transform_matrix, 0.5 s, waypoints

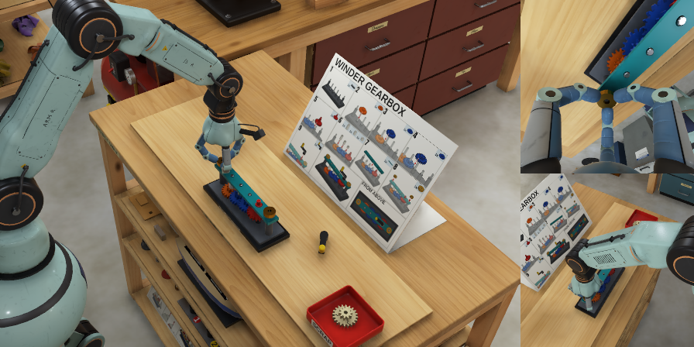R 462 -74 96, -1 0 -100, -100 -4 1, 22, tips 0 -19 131, 15 10 132, -17 10 132. Base. Camera -289 -1022 1222, 49 53 -69, 75 -66 2
matrix: 0.037 -0.999 -0.006 0.462 -0.999 -0.037 0.003 -0.074 -0.003 0.006 -1.000 0.096; gripper: 0.022; thumb: 0.000 -0.019 0.131; index: 0.015 0.010 0.132; middle: -0.017 0.010 0.132
base: 0.000 0.000 0.000

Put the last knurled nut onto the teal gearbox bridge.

matrix: 0.513 -0.858 -0.005 0.464 -0.858 -0.513 0.003 -0.074 -0.005 0.003 -1.000 0.097; gripper: 0.031; thumb: 0.000 -0.023 0.131; index: 0.019 0.012 0.132; middle: -0.020 0.012 0.132
